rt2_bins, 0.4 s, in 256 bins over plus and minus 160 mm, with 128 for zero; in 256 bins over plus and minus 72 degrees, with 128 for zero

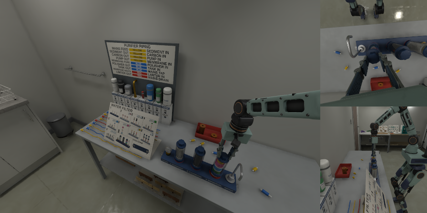R 475 46 212, 0 0 -100, -20 98 0, 36. Base. Camera 0 174 741, 75 37 -55, 44 -90 0

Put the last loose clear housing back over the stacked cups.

0 128 128 122 128 128 128 216 128 128 128
